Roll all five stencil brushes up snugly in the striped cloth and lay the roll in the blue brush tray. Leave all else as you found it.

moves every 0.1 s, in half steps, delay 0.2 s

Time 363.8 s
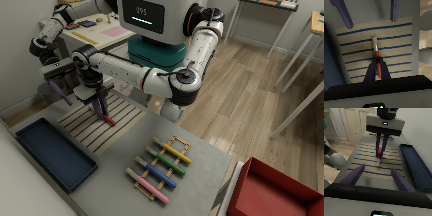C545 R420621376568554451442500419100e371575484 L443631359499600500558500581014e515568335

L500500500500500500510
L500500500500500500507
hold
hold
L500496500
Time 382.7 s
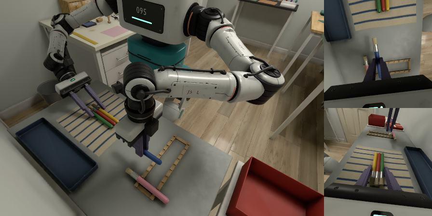C545 R438628362568555451442500419047e373581467 L486616315500600500557500582014e561558330

L418492580
L418494580503502500500
L417494579
L417492579e407496512
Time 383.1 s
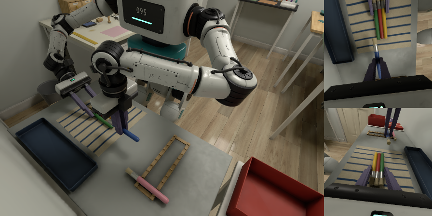C545 R438629362568555451442500419047e373582467 L467615333500600500557500582014e544559328

L418492580e404492518
L426504572e417496522
L443524554e437510522
L465540533500502503500
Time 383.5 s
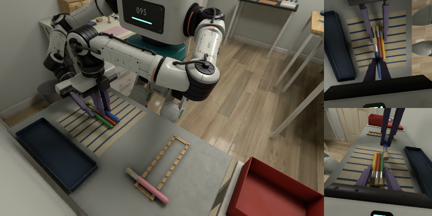C545 R438629362568555451442500419047e373582467 L449613351501600500558499581014e523558331

L486554515
L498552504
L500536500
L499518498500500500500
